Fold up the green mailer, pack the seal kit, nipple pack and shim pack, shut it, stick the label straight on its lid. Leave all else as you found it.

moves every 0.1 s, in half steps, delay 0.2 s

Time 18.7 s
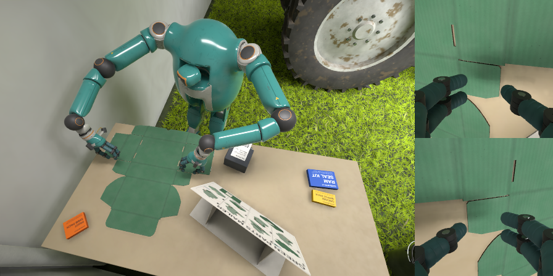C556 R380716365535592481592463488040t500471646i512528647m488528647e378642446 L478713344461592494590537477039t500529645i512473647m488473647e572640362

hold
R502512502 L500514500
R502524502 L500524500
R504528503 L500528502
R504524503 L500524502500500502500
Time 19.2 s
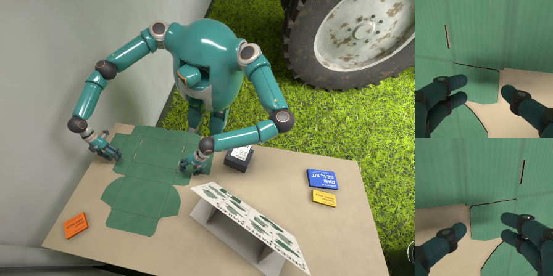C556 R380718365534592480592463488040t500471646i512528647m488528647e378643446 L478714344461592494590537477039t500529645i512473647m488472647e571641363

R502516502 L500516502
hold
hold
R515504508 L492502513e492496497
R526502518 L485500522t500502501
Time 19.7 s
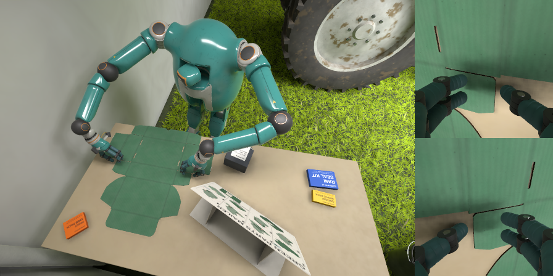C556 R380722365534592480592463488038t500473645i512528647m488528647e379645445 L478718344461592494590537477038t500528645i512473647m488473647e571643363

R531502526500504498500t500497501 L496500516500504500500
R532502533500510498500 L512500502500510500500t500502501
R533504537500512498500 L521500495502512500500t500503501
R535504537500512498500e474486541 L521500493502512500500
R535504537502514498500 L521500491500512500500t500504501
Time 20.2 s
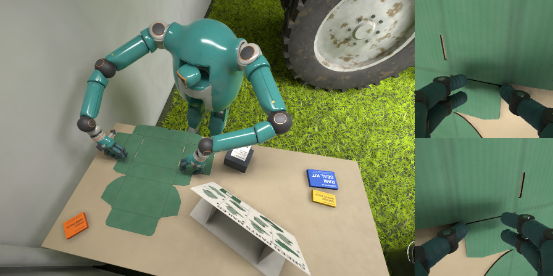C556 R386721370533592479592464485039t500472645i512528647m488528647e374644453 L477718347461592495589537474038t500527645i512473647m488472647e571642363

R532506535502512498500t500497501 L519502492500512500500
R521506523 L513502496
R507502511 L507498495500502500500t500504501
R490484499500502498500 L508482485
R477462493501502496500 L515460476
